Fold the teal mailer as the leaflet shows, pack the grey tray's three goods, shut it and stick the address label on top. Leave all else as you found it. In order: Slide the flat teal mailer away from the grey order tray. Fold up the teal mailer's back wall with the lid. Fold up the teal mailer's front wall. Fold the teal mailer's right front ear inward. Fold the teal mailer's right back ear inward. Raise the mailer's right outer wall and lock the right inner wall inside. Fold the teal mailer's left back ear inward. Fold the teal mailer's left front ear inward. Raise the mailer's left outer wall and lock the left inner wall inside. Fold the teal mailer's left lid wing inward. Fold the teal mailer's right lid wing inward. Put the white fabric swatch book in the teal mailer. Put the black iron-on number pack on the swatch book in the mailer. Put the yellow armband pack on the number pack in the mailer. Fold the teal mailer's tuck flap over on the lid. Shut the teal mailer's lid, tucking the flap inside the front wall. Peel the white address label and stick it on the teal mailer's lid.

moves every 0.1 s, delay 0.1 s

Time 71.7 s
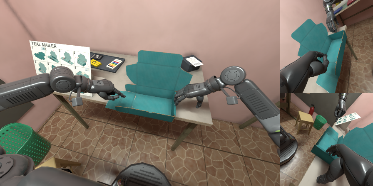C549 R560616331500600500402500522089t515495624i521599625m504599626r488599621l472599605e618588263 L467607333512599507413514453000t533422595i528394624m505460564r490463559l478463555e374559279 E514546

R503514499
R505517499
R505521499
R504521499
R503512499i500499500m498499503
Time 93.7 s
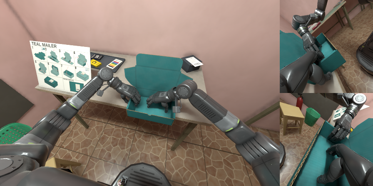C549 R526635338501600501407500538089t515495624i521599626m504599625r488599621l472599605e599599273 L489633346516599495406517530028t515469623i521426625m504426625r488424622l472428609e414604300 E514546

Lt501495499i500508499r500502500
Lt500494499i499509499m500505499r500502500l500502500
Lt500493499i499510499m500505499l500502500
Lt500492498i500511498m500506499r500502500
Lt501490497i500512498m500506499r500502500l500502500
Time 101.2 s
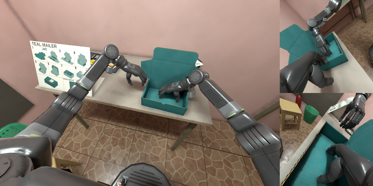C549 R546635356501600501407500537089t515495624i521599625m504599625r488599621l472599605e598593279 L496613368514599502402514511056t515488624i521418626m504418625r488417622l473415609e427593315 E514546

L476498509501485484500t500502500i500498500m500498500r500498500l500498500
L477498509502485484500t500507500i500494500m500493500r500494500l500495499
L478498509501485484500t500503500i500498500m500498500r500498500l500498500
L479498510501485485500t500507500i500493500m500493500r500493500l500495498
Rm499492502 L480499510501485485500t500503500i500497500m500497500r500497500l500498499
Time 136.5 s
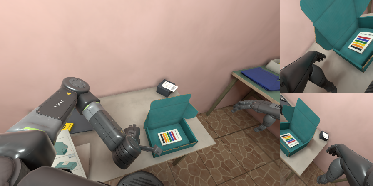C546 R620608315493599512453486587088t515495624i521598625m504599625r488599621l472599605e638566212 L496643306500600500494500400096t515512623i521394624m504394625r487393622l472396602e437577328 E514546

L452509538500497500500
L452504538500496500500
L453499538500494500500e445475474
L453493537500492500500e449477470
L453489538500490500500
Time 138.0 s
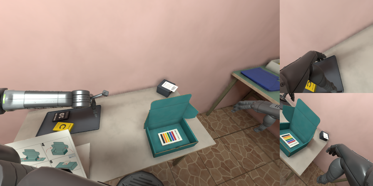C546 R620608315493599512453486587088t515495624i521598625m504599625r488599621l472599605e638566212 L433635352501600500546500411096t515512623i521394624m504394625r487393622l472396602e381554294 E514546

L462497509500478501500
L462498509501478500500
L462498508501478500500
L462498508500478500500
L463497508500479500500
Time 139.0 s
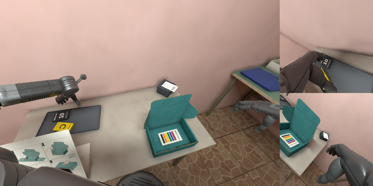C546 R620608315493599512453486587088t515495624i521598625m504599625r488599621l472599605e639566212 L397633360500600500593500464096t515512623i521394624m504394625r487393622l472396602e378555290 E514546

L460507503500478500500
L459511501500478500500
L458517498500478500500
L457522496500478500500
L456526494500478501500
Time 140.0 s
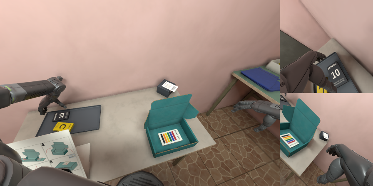C546 R621608315493599512453486587088t515495624i521598625m504599625r488599621l472599605e639566212 L364647358500600500597500523096t515512623i521394624m504394625r487393622l472396602e383559296 E514546

hold
hold
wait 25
Lt500503499i500496498m500498499
Lt500510495i500488494m500492496r500496498l499498499
Lt500518490i500485491m500488493r500492495l499493496
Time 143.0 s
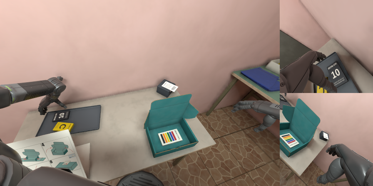C546 R620608315493599512453486587088t515495624i521598625m504599625r488599621l472599605e639566212 L364647359500600500597500522096t515513623i521393623m504393625r487393622l472396602e383559296 E514546

Lt501520486i500481486m500481487r500483488l498485488
Lt499515488m500486489r500481486l498483485
Lt498508492i500491491m500489491l499488488
Lt497503497i500496496m500494495r500492493
Ll499496495
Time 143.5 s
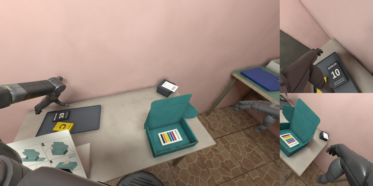C546 R620608315493599512453486587088t515495624i521598625m504599625r488599621l472599605e639566212 L364647359500600500597500522096t514536607i521371608m503372610r487371606l470379588e383559296 E514546

Lt502498501i500502502m501502502r500503502l500500501
Lt502493507i500508507m501509508r500509508l502505506
Lt502488509i500512510m500512510r500511509l502508509
Lt500489508i500512509m500512509r500511509l501510510
Lt500491505i500508506m500506504r500505504l500505504
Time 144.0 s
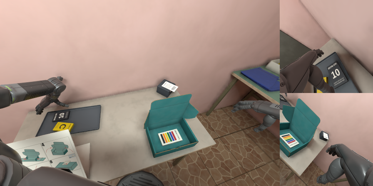C546 R620608315493599512453486587088t515495624i521598625m504599625r488599621l472599605e639566212 L364647359500600500597500522096t515528614i521379615m504380617r487379613l472383592e383559296 E514546

Li500505504m500505503r500505503l500505504
Lt500496502i500504502r500504502
Lt500500501i500502501m500501501r500503502
Lt500502499i500505502m500503501
Lt500503498i500500501m500501500
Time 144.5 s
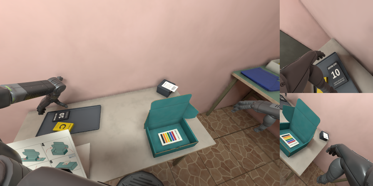C546 R620608315493599512453486587088t515495624i521598625m504599625r488599621l472599605e639566212 L364647359500600500597500522096t515521619i521387620m504386621r487386617l472389598e383559296 E514546

Lt500499500
Lt500494502i500502500m500501500
L500501500t500497501i500500499m500499500
L500516500t500499501
L500533500e512510515
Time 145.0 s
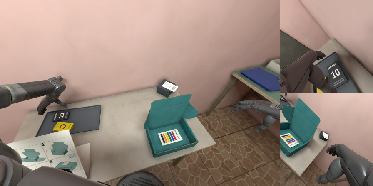C546 R620608315493599512453486587088t515495624i521598625m504599625r488599621l472599605e639566212 L364647359500600500597500522096t515518619i521389621m504387621r487386618l472389598e383559296 E514546

L500541501t500501500
L500536501
L500527501
L500519500
L500511500
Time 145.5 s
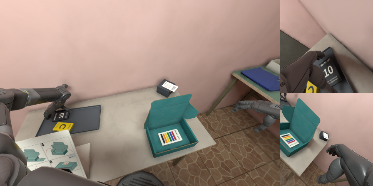C546 R620608315493599512453486587088t515495624i521598625m504599625r488599621l472599605e639566212 L364664359500600500597500522096t515519619i521388620m504387621r487386618l472389598e388565303 E514546

hold
hold
Lt500498501m500502501r500503501l500502502
Lt500495503i500503502m500505503r500505503l500505504
Lr500505503
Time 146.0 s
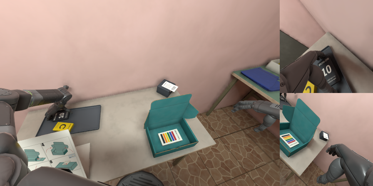C546 R620608315493599512453486587088t515495624i521598625m504599625r488599621l472599605e639566212 L364666359500600500597500522096t515518619i521388620m504388622r487387618l472390598e390567304 E514546

L500499499t500495503i500504503m500505503r500504503l500506504
Lt500496502i500504503m500505502r500505501l500505503
Lt500495502i500506503m500505501r500506501
Lt500495502i500507503m500505500r500505500l500503502
Lt500495502i500505502m500504500r500505500l500501500
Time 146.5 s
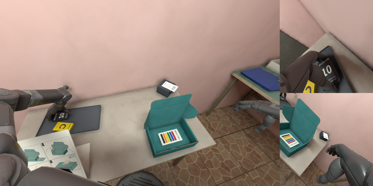C546 R620608315493599512453486587088t515495624i521598625m504599625r488599621l472599605e639566212 L364666359500600500597500522096t515511623i521395624m504396625r488396622l472398604e390567304 E514546

Lt501500500i500501500m500505500r500505500
Lt500499500i500502500m500501500l500503501
Lt500492502i500503501r500501500
Lt499484504i500504501m500502500r500501500
L500499500t500482504i500505501
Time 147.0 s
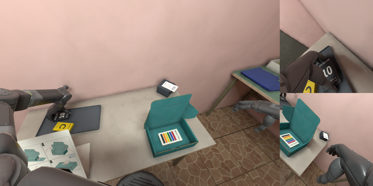C546 R620608315493599512453486587088t515495624i521598625m504599625r488599621l472599605e639566212 L364666359500600500597500522096t515512623i521399626m504399625r488400621l473405607e390567304 E514546

L500495500t500483504i500508502m500505501r500502501l499498499
L500490500t500485503i500509502m500506501r500503501
L500482500t499486503l499498499
L500476499m500506500
L500468499r500502500
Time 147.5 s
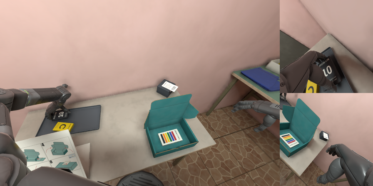C546 R620608315493599512453486587088t515495624i521598625m504599625r488599621l472599605e639566212 L364661359500600500598500522095t515509624i521399626m504399626r487400622l473407608e388565303 E514546

L501463499
L501472500
L500486500
hold
hold
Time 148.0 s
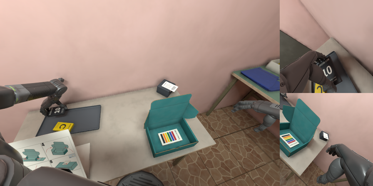C546 R620608315493599512453486587088t515495624i521598625m504599625r488599621l472599605e639566213 L364650359500600500598500522095t515509624i521399626m504400625r487400621l473407608e384560298 E514546

hold
L517486502500508500500
L534472505500516500500
L545464506501521500500e490485487
L545466505500522500500e493487491
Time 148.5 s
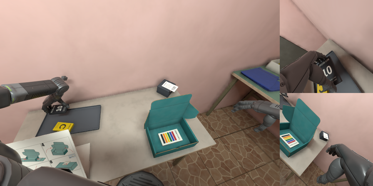C546 R621608315493599512453486587088t515495624i521598625m504599625r488599621l472599605e639566212 L372644360500600500600500510095t515509624i521399626m504400625r487400621l473407608e382558296 E514546

L544473503500522500500
L542479501500522500500
L540486498500522499500
L540490496500522499500
L539495494500522500500
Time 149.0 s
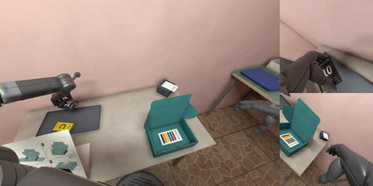C546 R620608315493599512453486587088t515495624i521598625m504599625r488599621l472599605e639566212 L390634361499600500597501477095t515509624i521399626m504400625r487400621l473407608e379554292 E514546

L538498493500522500500
L538500492499522500500
L537501491499522499500
L537501491500522499500
L537502491500522499500e501498503
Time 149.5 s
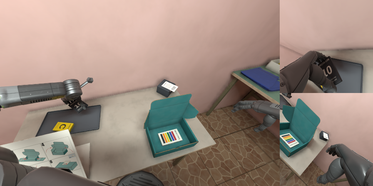C546 R620608315493599512453486587088t515495624i521598625m504599625r488599621l472599605e638566212 L410633357500600500581500441095t515509624i521399626m504400625r487400621l473406608e379555290 E514546

L538501491500522500500t499484503i500506501r500503501
L538501492500522500500
L538502491500522500500
L537502491500521500500
L538502489500521499500i500507502r501502500
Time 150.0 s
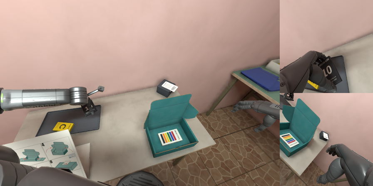C546 R620608315493599512453486587088t515495624i521598625m504599625r488599621l472599605e638566212 L427634353499600500555501416095t515509624i521399625m504399625r487400622l473406607e380555292 E514546

L538503487500520499500
L539506483500519500500e510500515
L540508480500518500500
L542511474500517500500
L543513469499515499500
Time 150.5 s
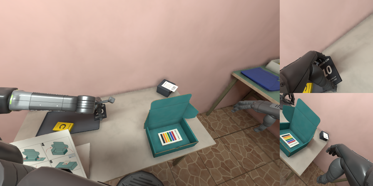C546 R620608315493599512453486587088t515495624i521598625m504599625r488599621l472599605e638566212 L446637346499600501526501403095t515509624i521398625m504399625r488399621l473406607e383555298 E514546

L544515465499513499500
L545516463500512500500e530516531
L545516462500512500500e536517533
L545514461500512500500e539520532
L543509460499512499500e541522527
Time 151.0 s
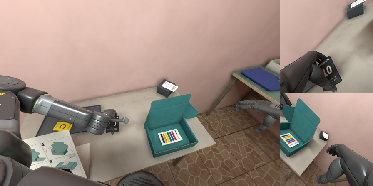C546 R620608315493599512453486587088t515495624i521598625m504599625r488599621l472599605e638566212 L467644329500600500504500400095t515509624i521398625m504399625r488399621l473406607e395562311 E514546

L541504460500511499500e543523524
L535499466500503500500
L528496474500495500500
L523495479499489500500
L522494478500489500500
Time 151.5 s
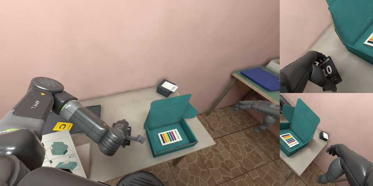C546 R620608315493599512453486587088t515495624i521598625m504599625r488599621l472599605e638566212 L484645313500600500499500400095t515509624i521398625m504399625r488399621l472405607e415573322 E514546

L528492471500492500500e554527508
L534490465500497500500e561527506
L533490469500504500500e554518504
L527493477500510500500t499486503r499503501
L522495484500513500500
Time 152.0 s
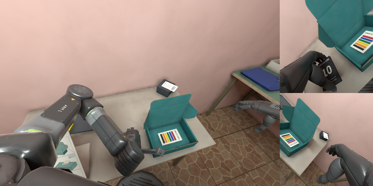C546 R620608315493599512453486587088t515495624i521598625m504599625r488599621l472599605e638566212 L498641300500600500504500400095t515509624i521398625m504399625r488399621l472405607e439584325 E514546

L520495487499514500500
L517496491499513499500
L515497496500513499500
L512499499500513500500
L512499499500512500500e508488505
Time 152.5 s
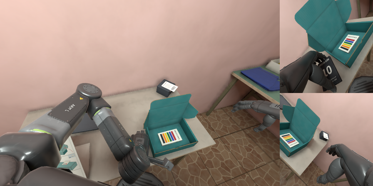C546 R620608315493599512453486587088t515495624i521598625m504599625r488599621l472599605e638566213 L507640295500600500483500401095t515509624i521399626m504399625r487400622l472405607e448584326 E514546

L511499499500512500500
L511499499500512500500i500506501r500502500
L511498499500512500500
L514499500500512499500
L528500507500514499500
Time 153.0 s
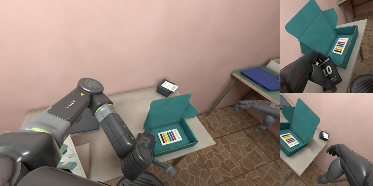C546 R620608315493599512453486587088t515495624i521598625m504599625r488599621l472599605e638566213 L513640294499600500464500407095t515509624i521399625m504399625r487400622l472405607e451579328 E514546

L543501515500516500500e518482504
L554501521500517500500e523480504
L556501523500518500500e522481503
L553503527500519499500e517486501
L549503530500520499500e514486501
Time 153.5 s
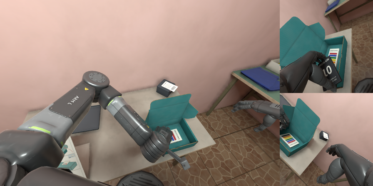C546 R620608315493599512453486587088t515495624i521598625m504599625r488599621l472599605e638566212 L534641302499600500440499420095t515509624i521399625m504399625r487400622l472405607e458572330 E514546

L543507533500520499500e511487501
L537511532500519499500
L524523525500514499500
L512535517500508499500
L502542509
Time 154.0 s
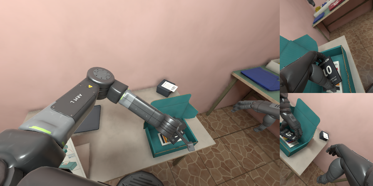C546 R620608315493599512453486587088t515495624i521598625m504599625r488599621l472599605e638566212 L552648316499600500420500440095t515509624i521399625m504399625r487399622l472405607e464567329 E514546

L499538505e504525493
L498529502e504522493
L498520500e501518494
L498511499e499513496
Lt500489502i500505501m500504500r501502500l500499500e500506498
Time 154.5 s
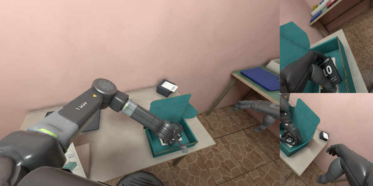C546 R620608315493599512453486587088t515495624i521598625m504599625r488599621l472599605e638566212 L553662318500600500419500441095t515509624i521399625m504399625r487399621l472405607e465578327 E514546

Lt500496501i500501500m500501500r500501500
Lt501500500i500499500m500499500r500499500
L498501499500500500500t500501500i500498500m500498500r500498500l500499500
Lt500501500i500498500m500498500r500498500l500498499
Lt500501500i500498500m500497501r500497500l500498499
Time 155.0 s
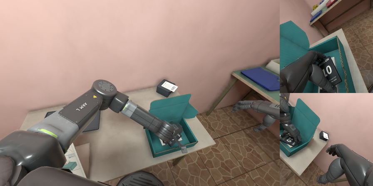C546 R620608315493599512453486587088t515495624i521598625m504599625r488599621l472599605e638566212 L553663318500600500419500441096t515512623i521396625m504398625r487398621l472404606e464580326 E514546

Lt500504498i500495498m500493499r500493499l500494497
Lt500507496i500493496m500490497r500492498l499489494
L499500500t500505498i500492496m500491497l499489494
Lt500502499m500497498l500494496
Li500496498m500501500l500496497
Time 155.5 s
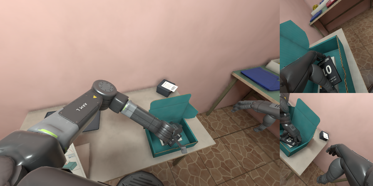C546 R620608315493599512453486587088t515495624i521598625m504599625r488599621l472599605e638566212 L552663318500600500419500441096t515518620i521392623m504387622r487389620l472394601e464580326 E514546

Ll500499499
hold
Li500497498
Lt500499500
hold
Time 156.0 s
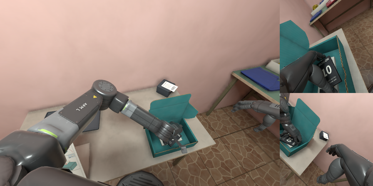C546 R620608315493599512453486587088t515495624i521598625m504599625r488599621l472599605e638566212 L552663318500600500419500441096t515517621i521393624m504389623r487389619l472392600e464580326 E514546

hold
hold
L499479499
L499459497t500499501i500497499m500501501r500501500
L497448494500498500500e497470509
L491454487500495500500t500498501i501500500m500502501r500503501l500502502e497474507
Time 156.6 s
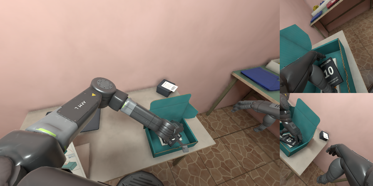C546 R620608315493599512453486587088t515495624i521598625m504599625r488599621l472599605e638566212 L553656318500600500419500441096t515517621i521393624m504389623r487389619l472392600e463576328 E514546

L479466475500489500500t500496501i500503501e495487504
L468478464500484500500t500497501m500503501r500501501l500503502e494501501
L458487460500480500500t500497501i500503501m500501500r500502501e494510499
L453491464500480500500t500493502i500504501m500501500
L447495470500481501500t500500501i500499500m500499500
